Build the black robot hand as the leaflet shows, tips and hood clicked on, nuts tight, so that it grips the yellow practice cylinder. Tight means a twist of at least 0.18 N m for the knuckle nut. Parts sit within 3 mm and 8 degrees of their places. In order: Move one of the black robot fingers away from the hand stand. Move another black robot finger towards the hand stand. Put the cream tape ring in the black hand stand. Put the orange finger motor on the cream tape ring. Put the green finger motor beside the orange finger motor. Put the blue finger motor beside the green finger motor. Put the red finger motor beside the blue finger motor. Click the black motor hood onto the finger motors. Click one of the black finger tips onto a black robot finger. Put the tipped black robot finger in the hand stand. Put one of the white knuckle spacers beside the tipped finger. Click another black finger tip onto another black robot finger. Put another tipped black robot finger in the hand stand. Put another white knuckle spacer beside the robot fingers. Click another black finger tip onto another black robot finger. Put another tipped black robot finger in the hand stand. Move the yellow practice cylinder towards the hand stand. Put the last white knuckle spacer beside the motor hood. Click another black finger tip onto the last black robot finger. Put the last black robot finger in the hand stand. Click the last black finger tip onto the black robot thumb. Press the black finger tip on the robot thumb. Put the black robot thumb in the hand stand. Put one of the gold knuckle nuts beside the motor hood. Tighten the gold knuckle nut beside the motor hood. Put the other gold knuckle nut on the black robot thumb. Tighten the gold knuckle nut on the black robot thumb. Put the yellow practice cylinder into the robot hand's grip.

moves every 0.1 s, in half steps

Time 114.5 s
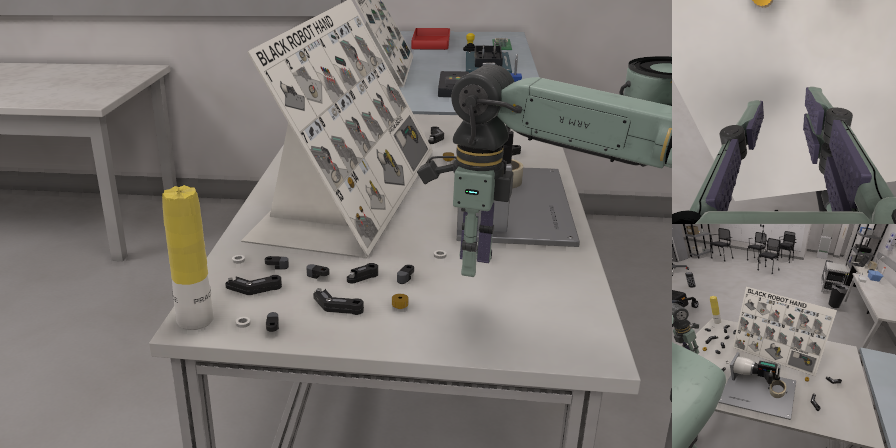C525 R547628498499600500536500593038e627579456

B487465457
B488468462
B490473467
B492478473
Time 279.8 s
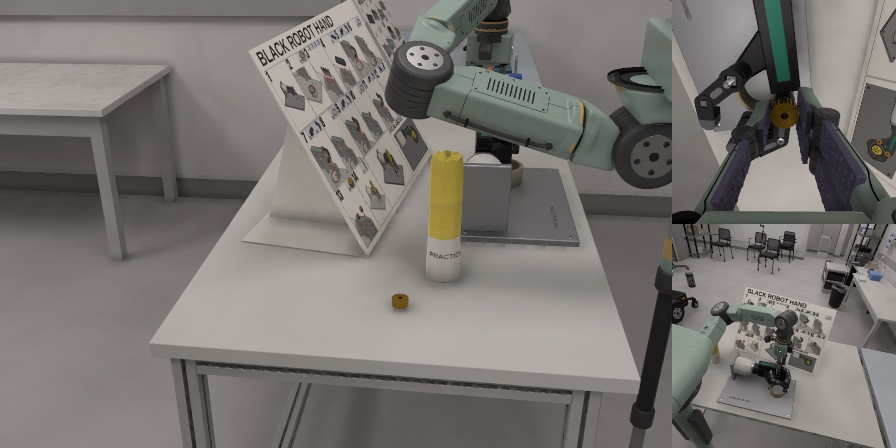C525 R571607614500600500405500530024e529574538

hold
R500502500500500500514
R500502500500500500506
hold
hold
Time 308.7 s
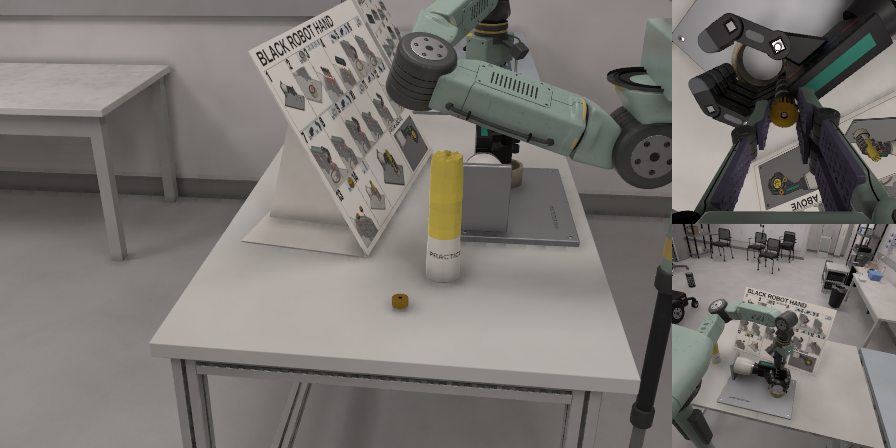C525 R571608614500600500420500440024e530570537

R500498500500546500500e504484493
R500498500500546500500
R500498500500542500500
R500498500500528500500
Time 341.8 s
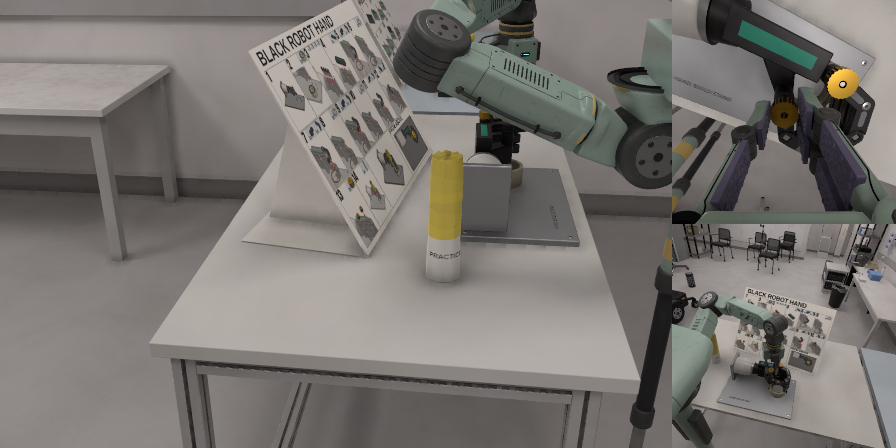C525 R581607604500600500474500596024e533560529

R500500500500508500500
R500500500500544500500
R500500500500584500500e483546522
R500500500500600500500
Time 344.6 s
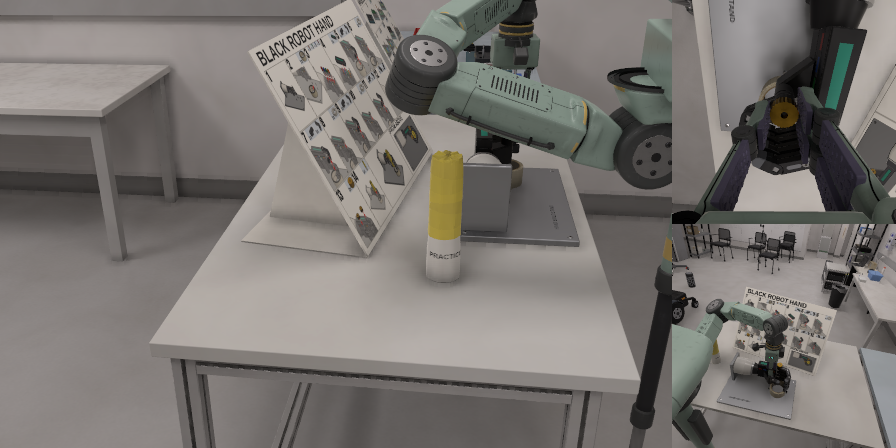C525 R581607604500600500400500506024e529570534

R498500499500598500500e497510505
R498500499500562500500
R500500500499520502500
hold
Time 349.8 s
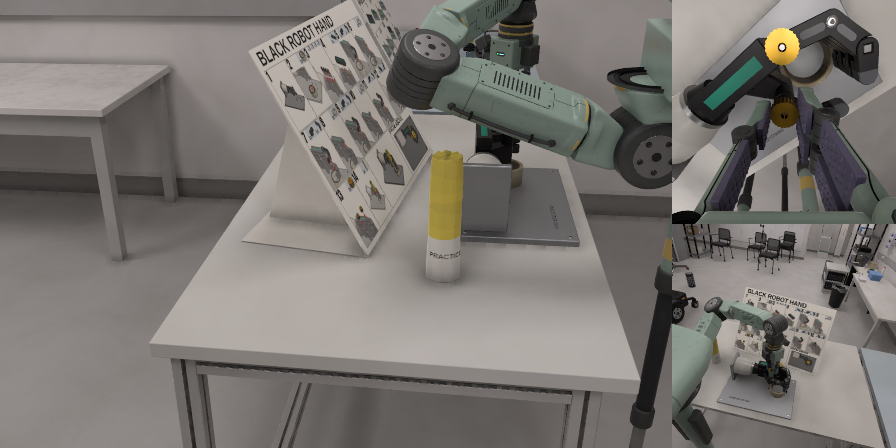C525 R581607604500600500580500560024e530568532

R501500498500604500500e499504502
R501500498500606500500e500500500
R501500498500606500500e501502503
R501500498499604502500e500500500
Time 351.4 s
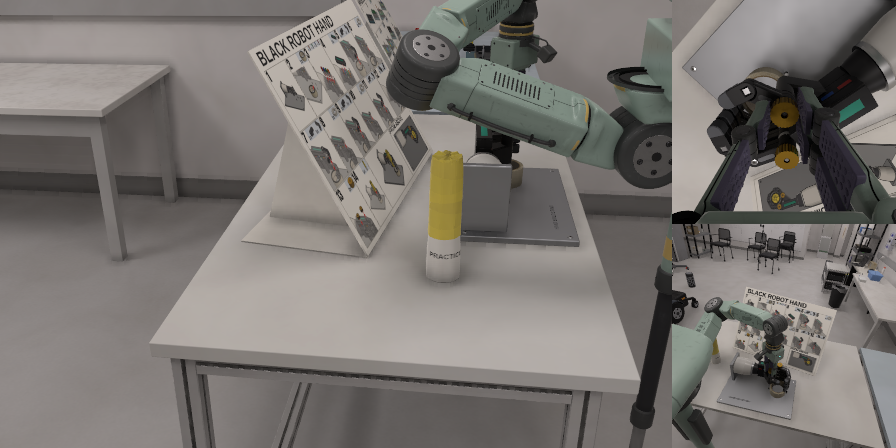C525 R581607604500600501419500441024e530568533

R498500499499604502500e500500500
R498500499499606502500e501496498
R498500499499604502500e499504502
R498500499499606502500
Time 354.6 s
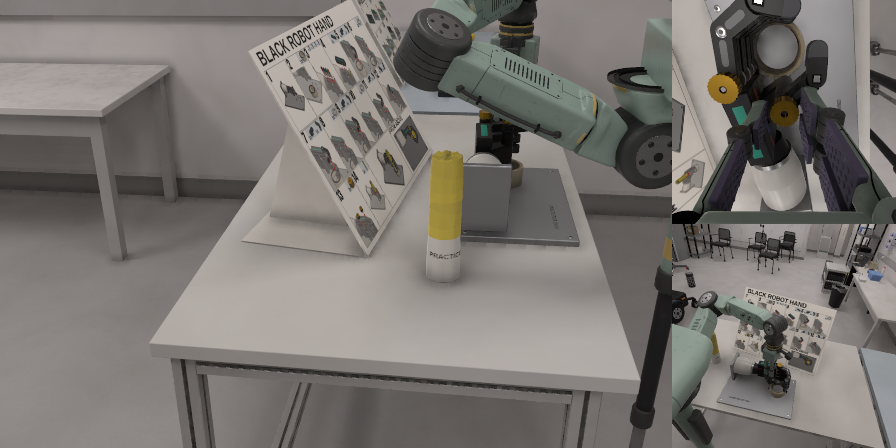C525 R581607604499600500592501461030e533560529

R500500500501396498500e501498498
R500500500500396500500e500500500
R500500500500394500500e503496499
R500500500500396500500e501496498
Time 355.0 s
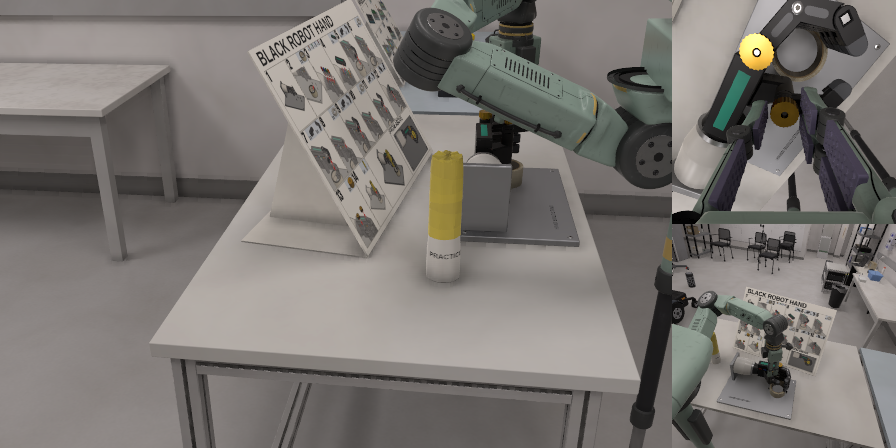C525 R581607604500600500589500546030e533560528

R500500500500396500500e498506503
R500500500500396500500e498502499
R500500500500398500500e501496498
R500500500500396500500e500498500
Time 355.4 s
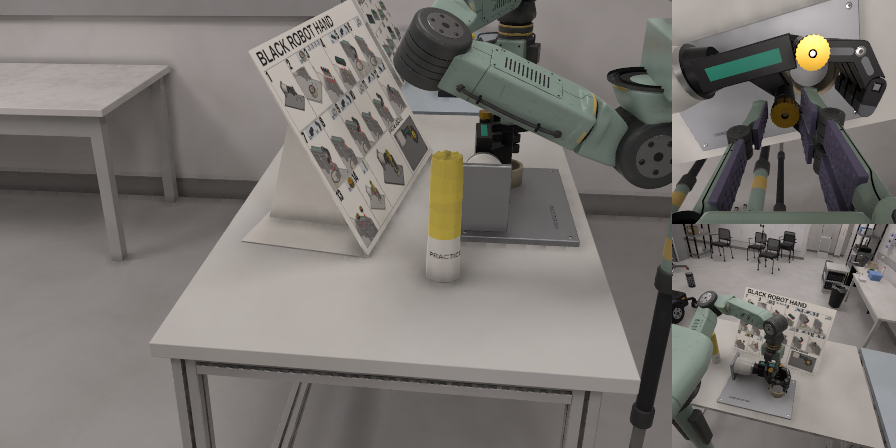C525 R581607604500600500531500595030e533559528

R502500501500394500500e500500500
R500500500500402500470e498506503
R500500500500440500500
R500500500500478500500
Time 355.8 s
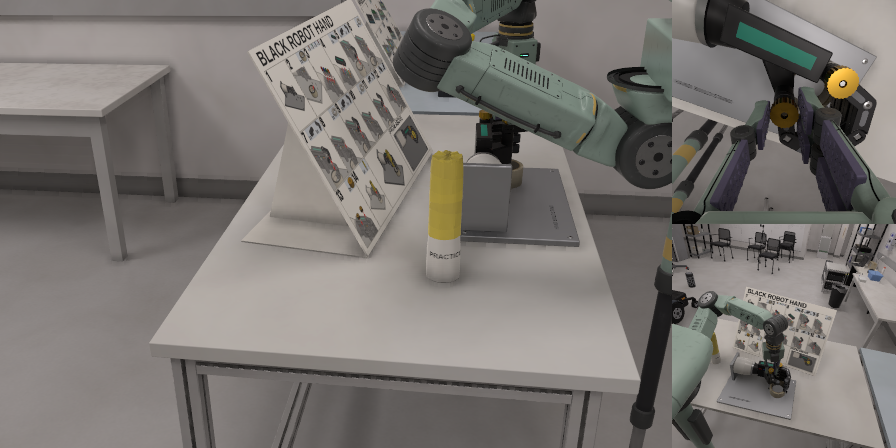C525 R581607604500600500476500597025e533560529

hold
hold
hold
R500500500500508500500
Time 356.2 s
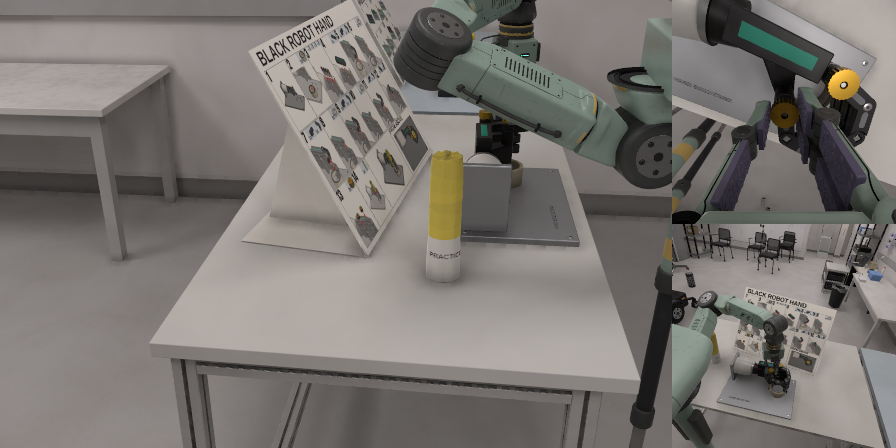C525 R581607604500600500474500597024e533559528

R500500500500544500500e487530511
R500500500500584500500
R500500500500602500500
R500500500500604500500e493524512
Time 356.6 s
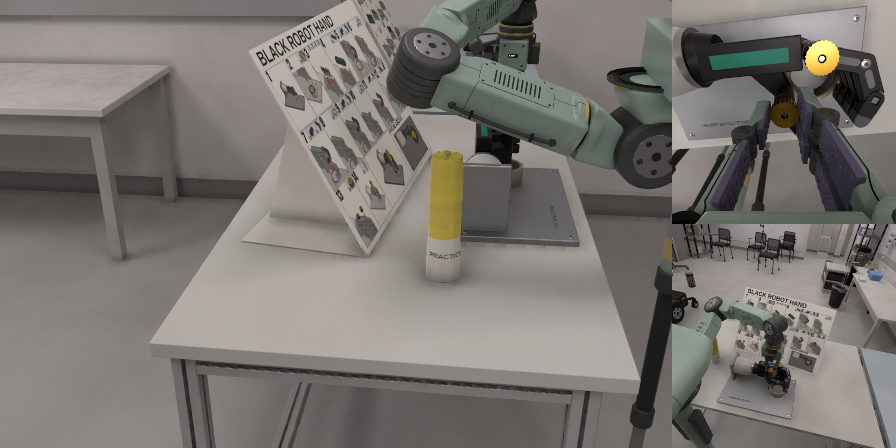C525 R581607604499600500534500594024e530567532

R500500500500604500500e500502500
R500500500500606500500e499504502
R500500500500604500500e502498501
R501500498500604500500e500500500
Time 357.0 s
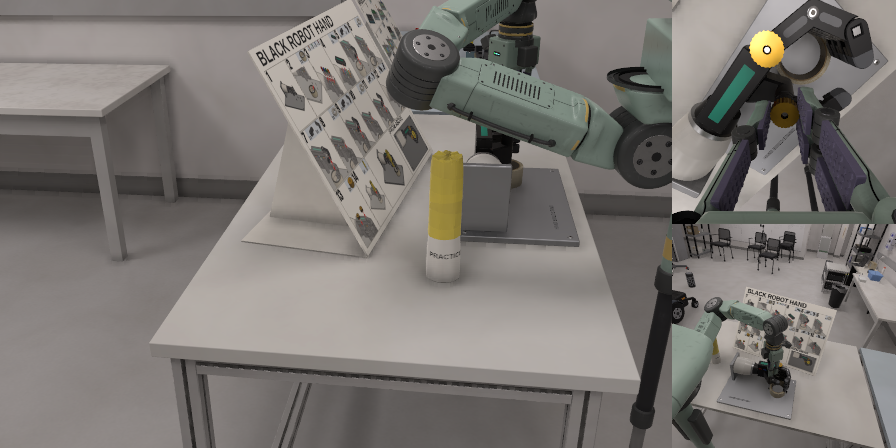C525 R581607604500600501591500541024e530568532

R501500498500606500500e500502500
R501500498497604501500e500498500
R501500498497602501500e500502504
R501500498499606502500e500498500
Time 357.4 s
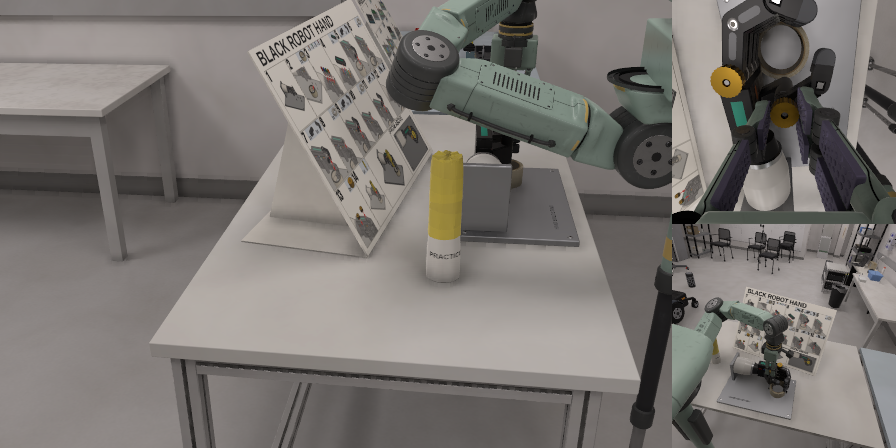C525 R581607604500600500594500465024e530569533

R499500497500606500500e500502500
R499500497499606502500e500502500
R499500497499606502500e502498501
R499500497497604501500e501494498
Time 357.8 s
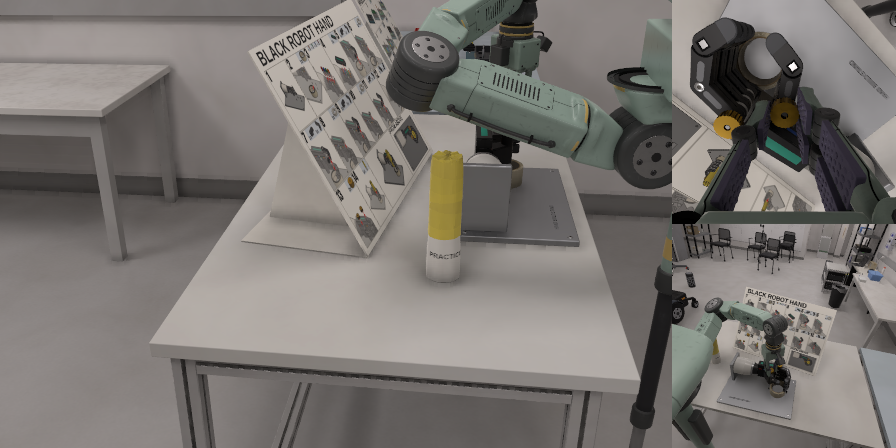C525 R581607604500600501541501409024e530569533

R499500497497602501500e501494498
R498500499499604502500e502492497
R498500499499606502500e499502502
R498500499499604502500e500500500
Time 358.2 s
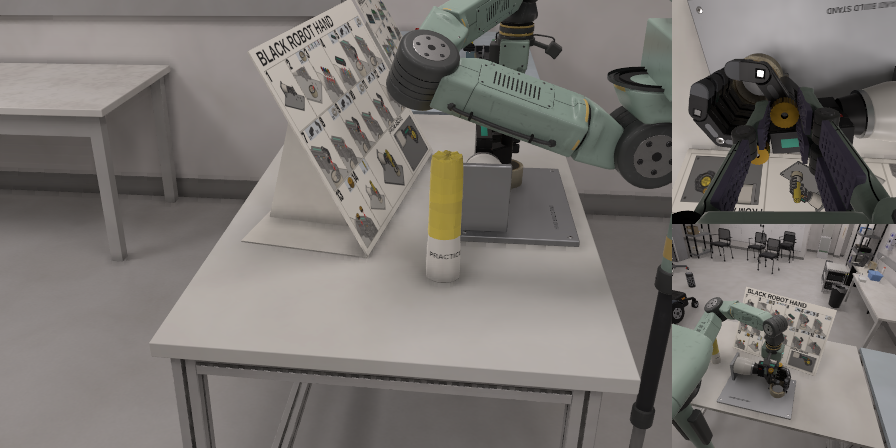C525 R581608604500600501474501403024e530568533

R498500499499606502500e500500500
R498500499499604502500e500500500
R498500499499602502500e500498500
R498500499499606502500e499502502
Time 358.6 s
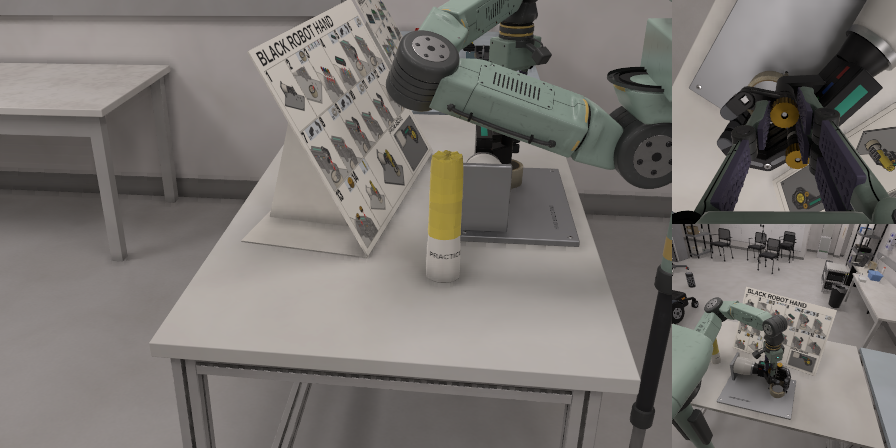C525 R581608604500600501409500459024e530569532

R497500501499604502500e502496501
R497500501499604502500e499508506
R497500501499604502500
R497500501499596502500
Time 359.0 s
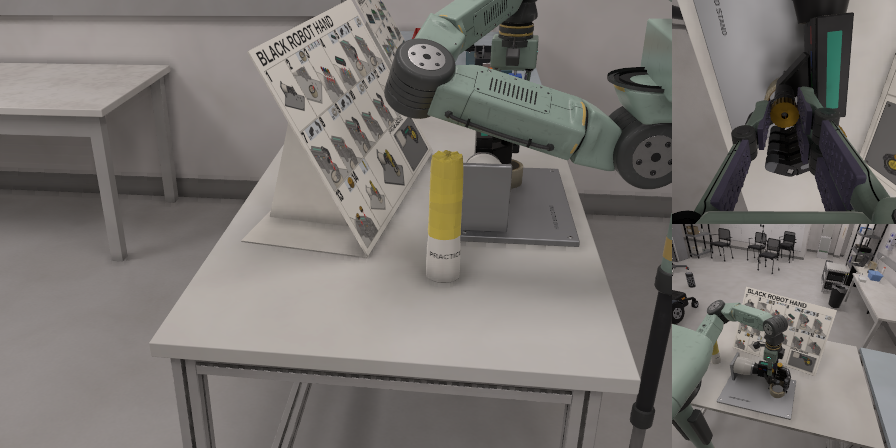C525 R581608604500600500406500534024e529572534

R497500501500562500500
hold
hold
hold
R499500502500500500514
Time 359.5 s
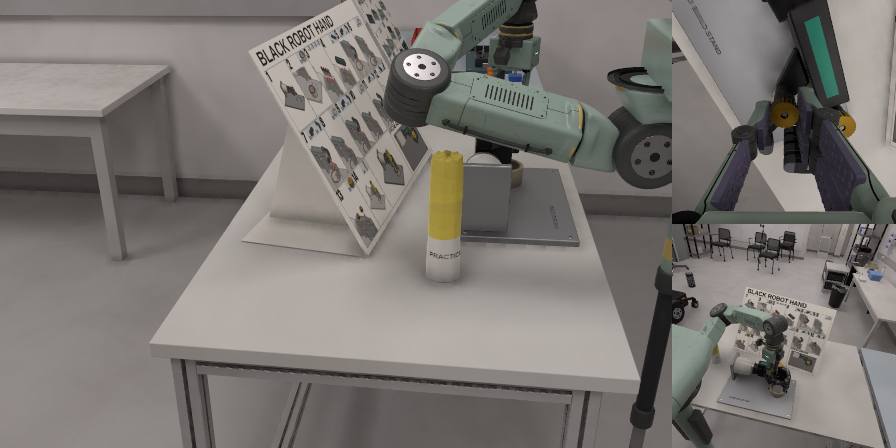C525 R581608604500600500414500552024e528576537

R499500502500500500506
hold
hold
R501500498502476501500
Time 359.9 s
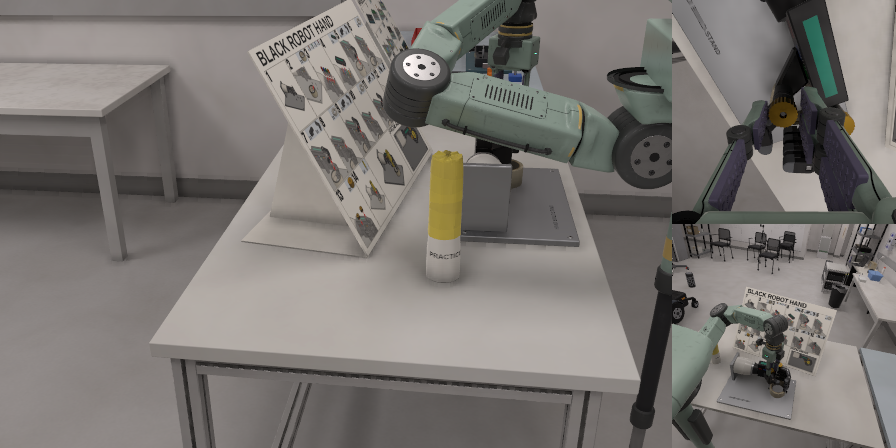C525 R581608604500600500414500552030e528576537

R500500500502434501500
R500500500500406500500e512448472
R500500500500398500500
R500500500500398500500
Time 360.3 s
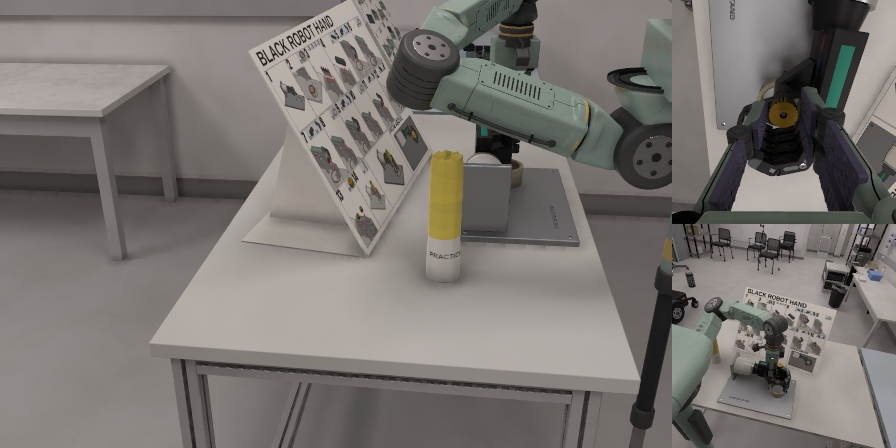C525 R581608604499600500400499493030e531567532

R500498500501398498500
R500498500501398498500e510470483
R500500500501394498500e501494494
R500502500500398500500e499500497
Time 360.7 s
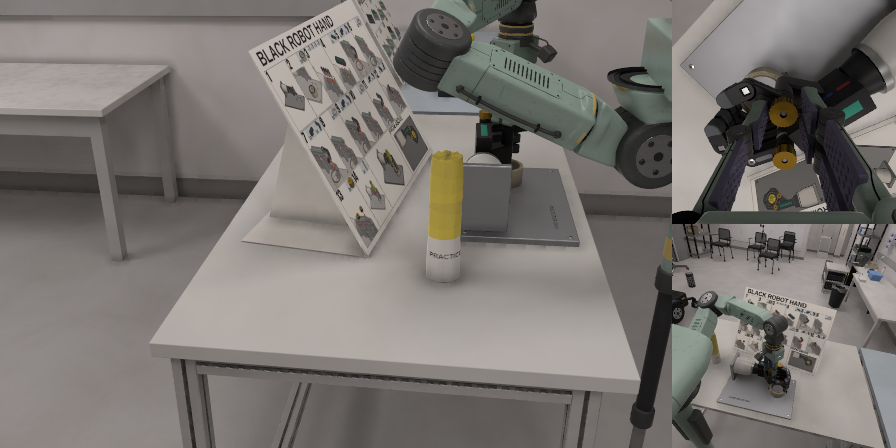C525 R581608604500600500434500425030e533560529

R500500500500398500500e500502500
R500498500502396501500e502494497
R500500500502396501500e499498497
R500500500500394500500e496506502
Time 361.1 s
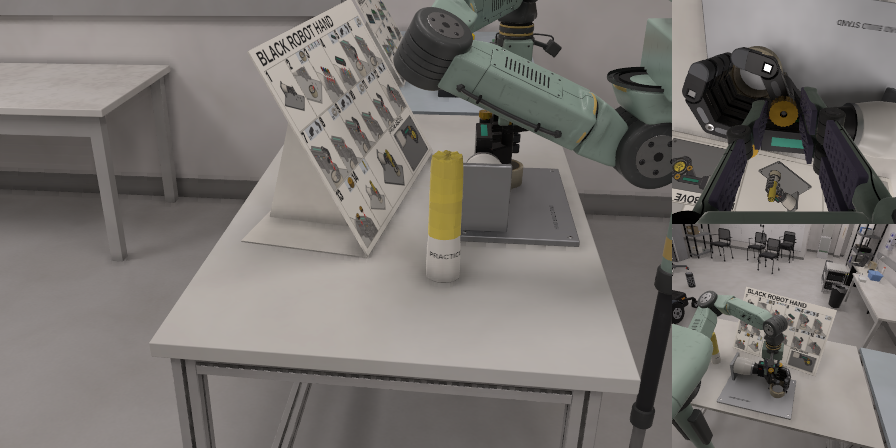C525 R581608604499600500496500400030e533560528

R500500500501398498500e500502500
R500500500501396498500e500502500
R500500500500398500500e500498500
R500500500500396500500e500498500
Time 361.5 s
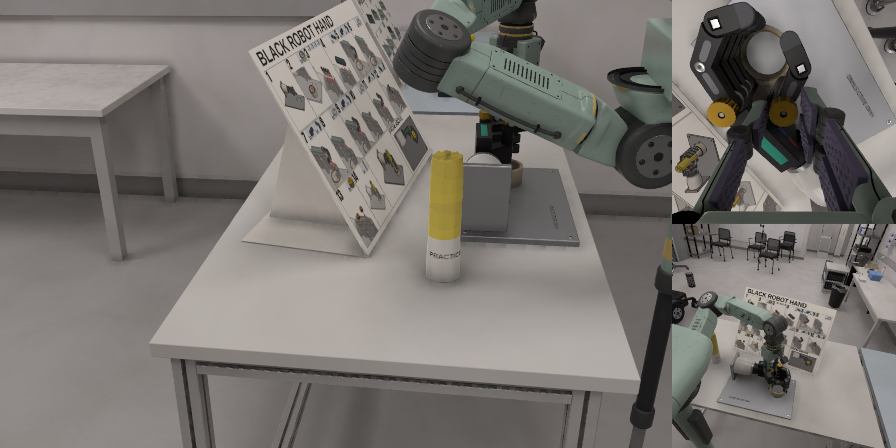C525 R581608604500600500574500433030e533560528

R500500500500398500500e499504502
R500500500500398500500e499504502
R500500500500396500500e501496498
R500500500500398500500e501496498
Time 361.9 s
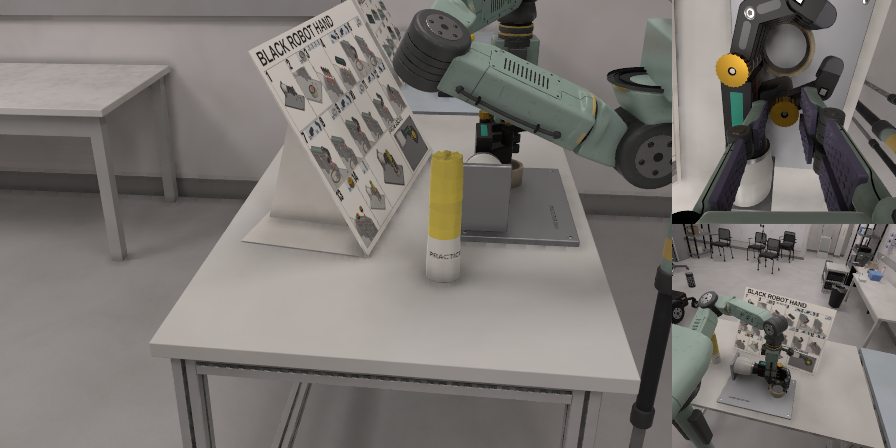C525 R581608604500600500600500503030e533560529

R500500500500396500500e497504501
R500500500500396500500e500502500
R500500500502396501500e500502500
R500500500502394501500e502494497
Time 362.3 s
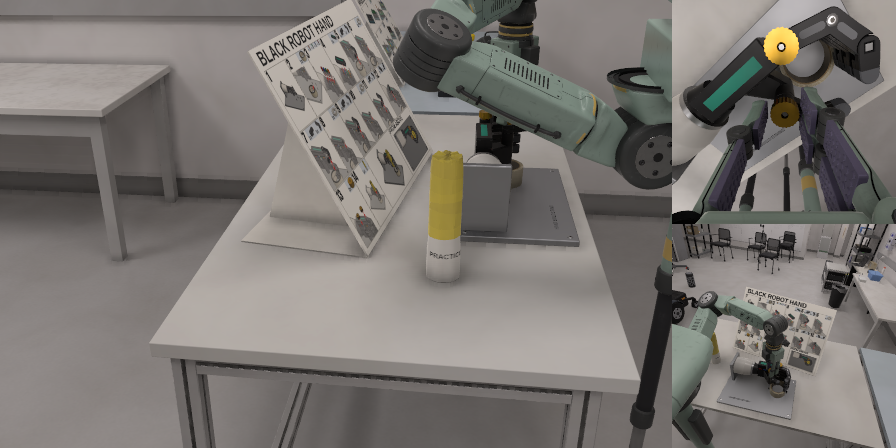C525 R581608604499600500568500573030e533560529

R500500500501396498500e501498498
R500500500500398500500e495508504
R500500500500398500500e503496499
R500500500500396500500e504492498
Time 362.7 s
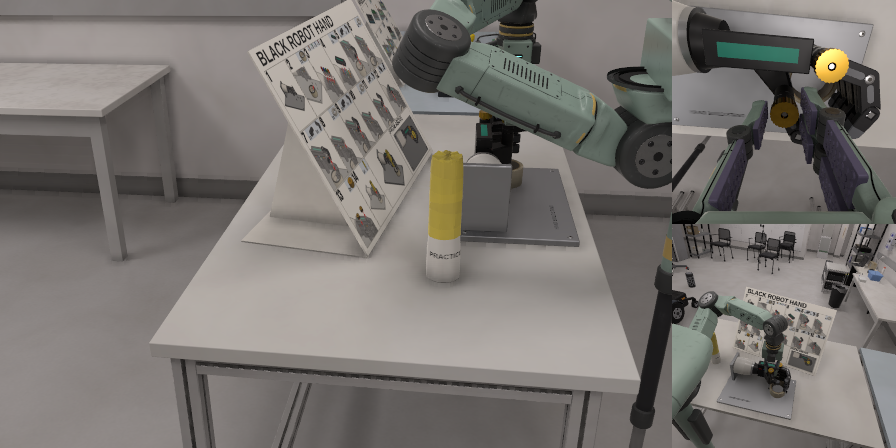C525 R581608604499600500508500600030e533560528

R500500500500396500500e505486491
R500500500501420498470
R500500500500460500500
R500500500500490500500
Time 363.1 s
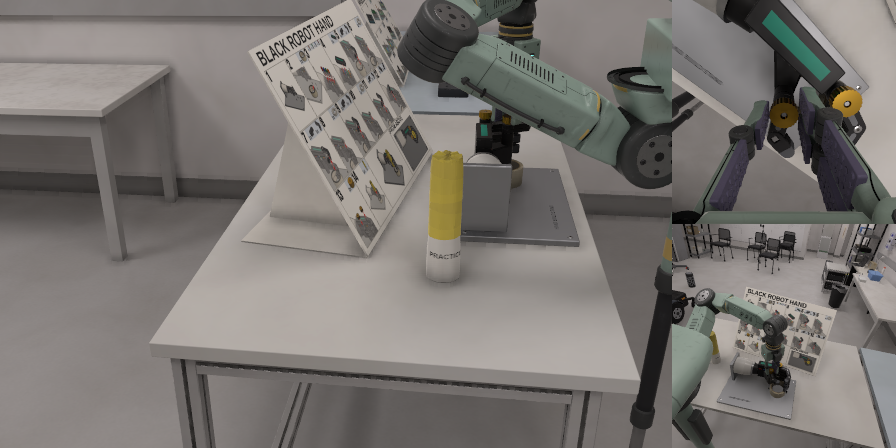C525 R581608604500600500445500584027e535556527

hold
hold
hold
R500500500500522500500
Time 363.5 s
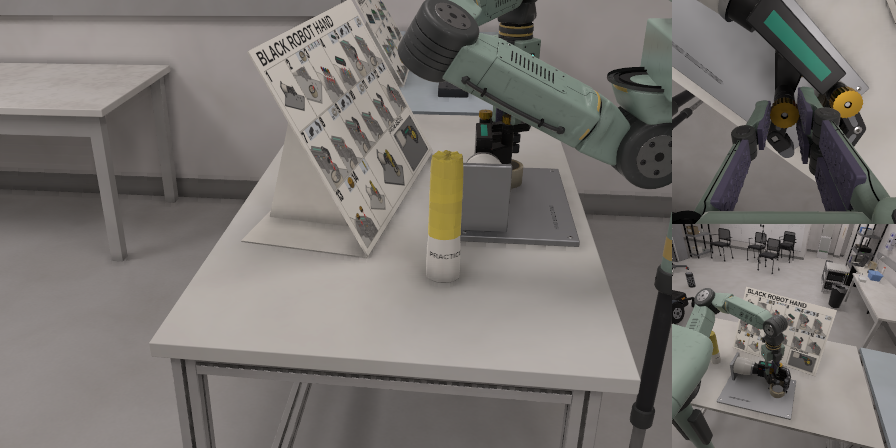C525 R581608604500600500444500583024e535556527

R500500500500562500500e484536516
R500500500500588500500
R500500500500596500500e481554526
R500500500500596500500
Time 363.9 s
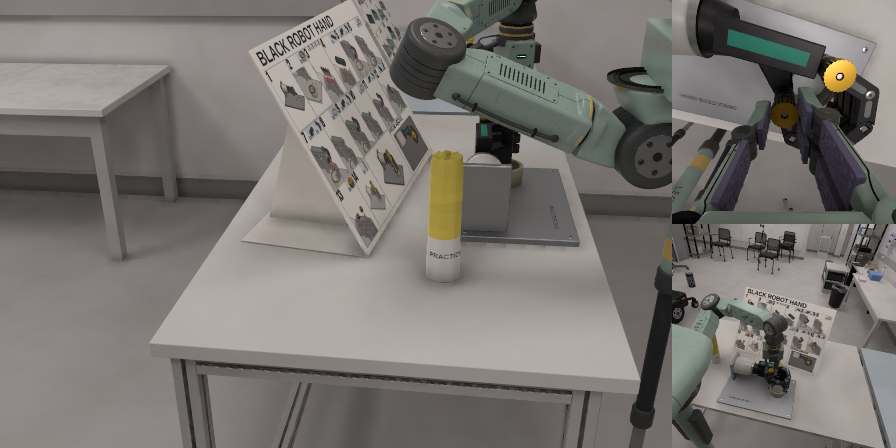C525 R581608604500600500498500600024e531565531

R500500500500596500500e495520513
R500500500500596500500e498510508
R500500500500598500500e499504502
R500500500500600500500e501498498
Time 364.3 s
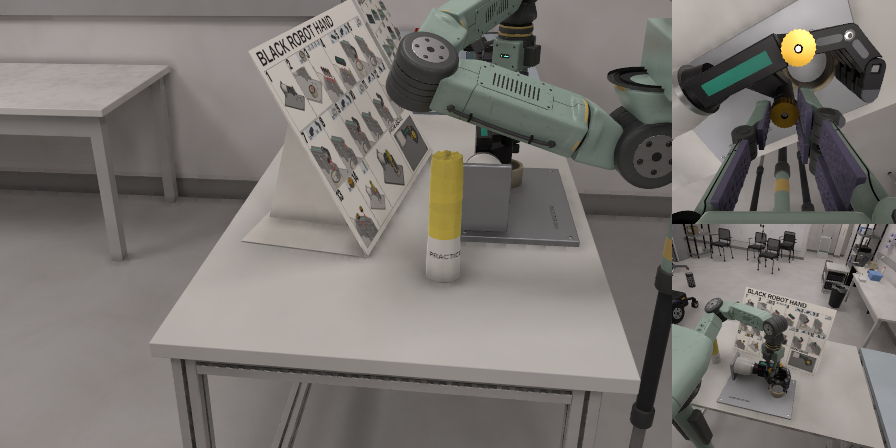C525 R581608604500600501565500576024e530569533

R500500500500596500500e502498501
R501500498499594502500e503494499
R501500498499598502500e502496501
R501500498499600502500e501494498
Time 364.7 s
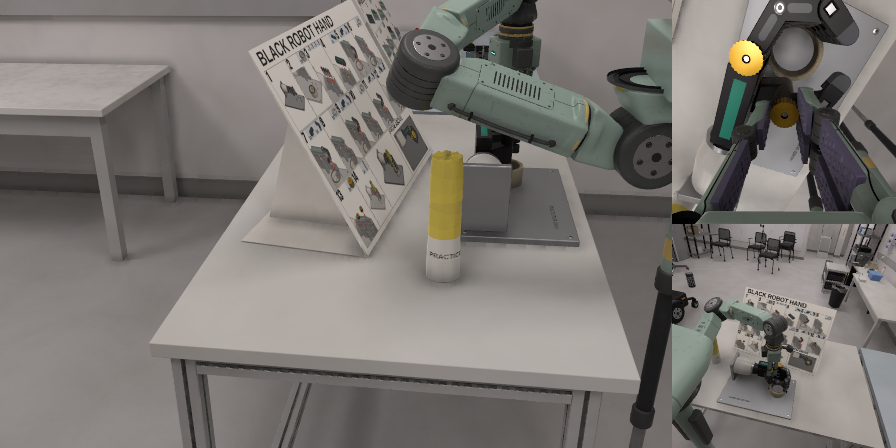C525 R581608604500600501598500522024e530568532

R501500498498596499500e498506503
R501500498497598501500e499502502
R499500497499596502500e502498501
R499500497500586500500e502494497
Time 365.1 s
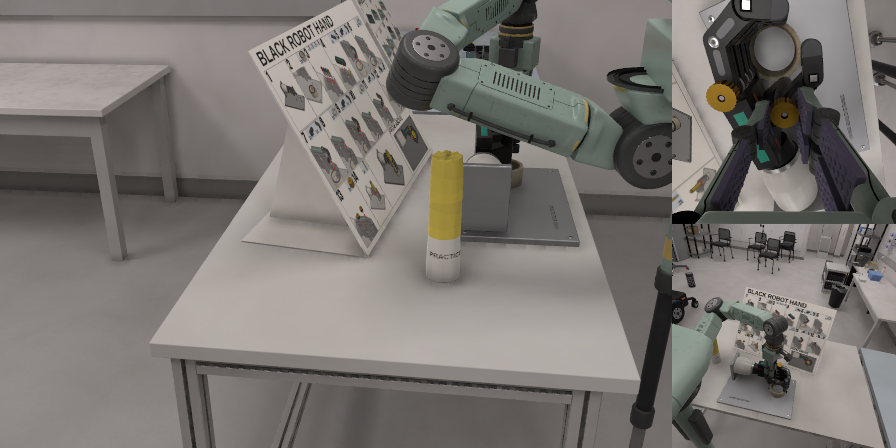C525 R581608604500600500587501451024e530568533

R499500497500564500500
R499500497499552502500e500500500
R499500497497546501500e505486496
R499500497497546501500
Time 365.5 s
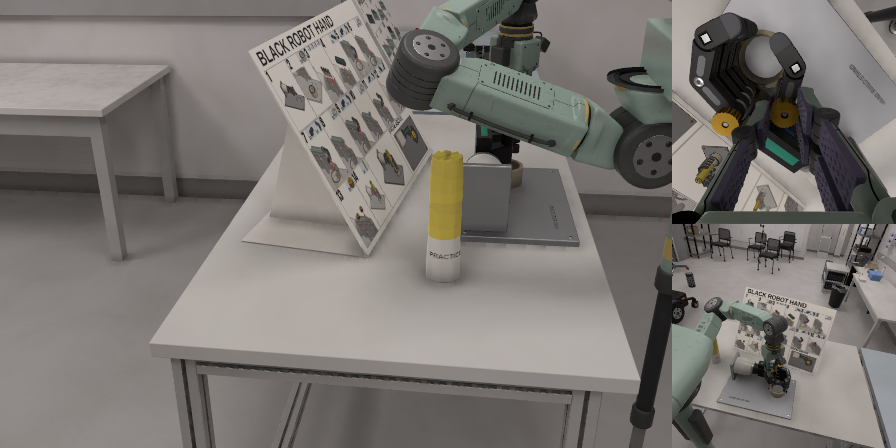C525 R581608604500600501551501414024e530568532

R499500497500546500500
R499500497500548500500e499506502
R501500498500546500500e504486493
R501500498499546502500
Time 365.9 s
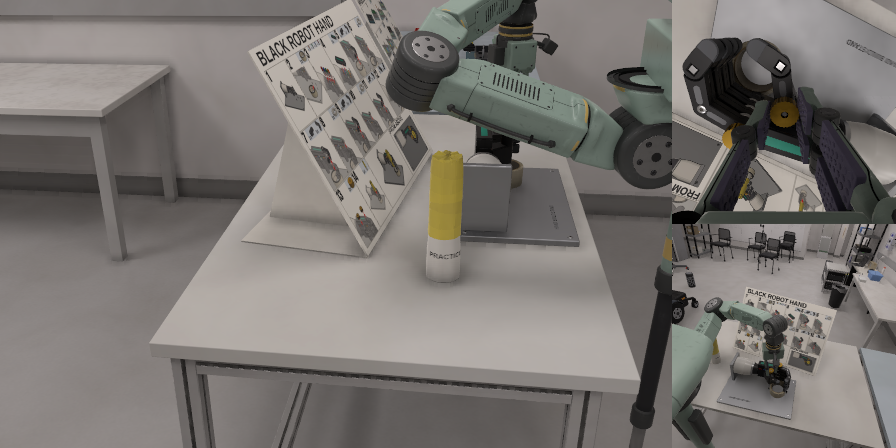C525 R581608604500600501519501402024e530568532

R498500499499546502500e499506506
R498500499498548499500e502494497
R498500499500548500500e503492495
R498500499499548502500
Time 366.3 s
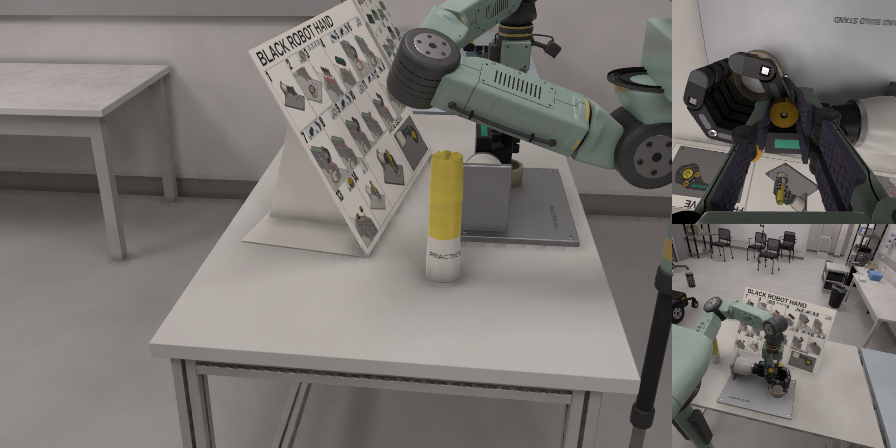C525 R581608604500600501484501401025e530568532

R500500500499546502500e497512510
R499500497500546500500e504492498
R499500497500546500500
R499500497500548500500e498508503
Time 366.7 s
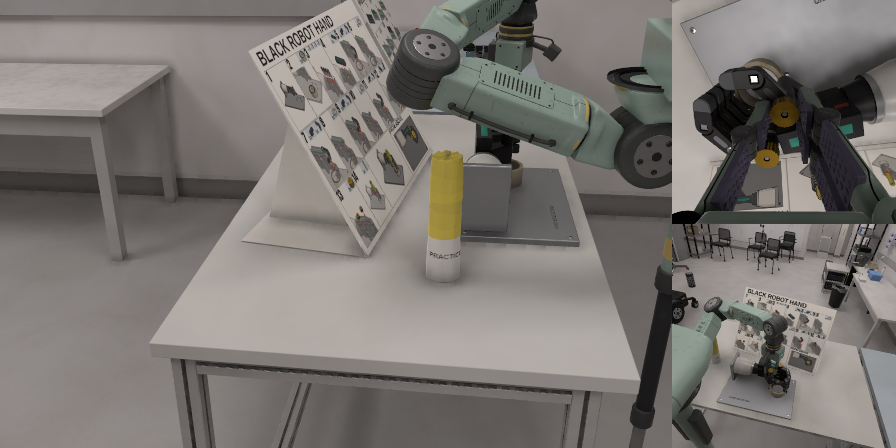C525 R581608604500600501455501411024e530568532

R498500499497548501500e497508505
R498500499499548502500e504490498
R498500499499546502500e502492497
R498500499500548500500
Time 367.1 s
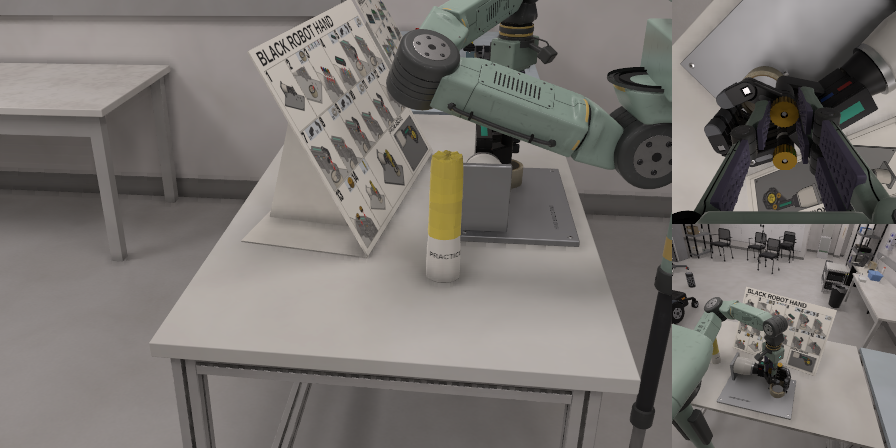C525 R581608604500600501427500431025e530568532

R498500499500548500500e501498498
R498500499500536500500e506480490
R498500499499516502500
hold
